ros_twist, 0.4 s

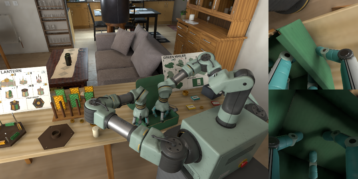R 439 -36 816, 1 0 -100, 2 100 0, 48, tips 0 -32 145, 27 15 145, -29 16 145. L 430 116 829, 0 -7 -100, 2 100 -7, 3, tips 0 13 143, 5 -6 143, -5 -6 143. Base. Camera -227 502 1605, 74 -37 -56, -44 -90 1

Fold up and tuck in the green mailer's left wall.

right_twist: {linear: {x: 0.000, y: 0.001, z: 0.000}, angular: {x: 0.00, y: 0.00, z: 0.00}}
right_gripper: {position: 0.056}
right_thumb: {thumb_x: 0.000, thumb_y: 0.000, thumb_z: 0.000}
right_index: {index_x: 0.000, index_y: 0.000, index_z: 0.000}
right_middle: {middle_x: 0.000, middle_y: 0.000, middle_z: 0.000}
left_twist: {linear: {x: 0.000, y: 0.003, z: 0.007}, angular: {x: -0.24, y: -0.01, z: 0.00}}
left_gripper: {position: 0.006}
left_thumb: {thumb_x: 0.000, thumb_y: -0.002, thumb_z: -0.001}
left_index: {index_x: -0.001, index_y: 0.002, index_z: -0.003}
left_middle: {middle_x: 0.001, middle_y: 0.001, middle_z: -0.003}
cmd_vel: {linear: {x: 0.000, y: 0.000}, angular: {z: 0.000}}
